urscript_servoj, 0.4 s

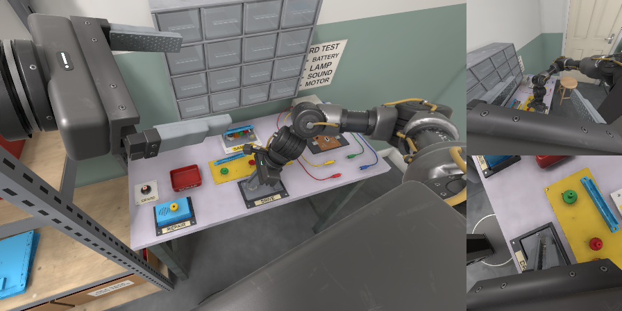R joints 48 58 -69 115 -59 -17 -115, 430 -266 27, 15 39 -91, 93 -37 0, 9. L joints 103 20 -57 140 -53 -16 -59, 321 -92 525, 11 -95 -30, -96 -3 -27, 110. Torso joints 724. Camera 117 -35 660, 55 -29 -78, -46 -89 0
servoj([0.8414, 1.0061, -1.2109, 2.0119, -1.0376, -0.2939, -2.0152]) # right
rq_move(235) # right
servoj([1.7979, 0.3411, -0.9875, 2.4412, -0.9174, -0.2711, -1.0341]) # left
rq_move(0) # left
set_torso([0.724])

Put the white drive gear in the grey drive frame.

servoj([0.8365, 1.0055, -1.2112, 2.0052, -1.0303, -0.2934, -2.0250]) # right
rq_move(205) # right
servoj([1.7978, 0.3406, -0.9878, 2.4404, -0.9174, -0.2710, -1.0347]) # left
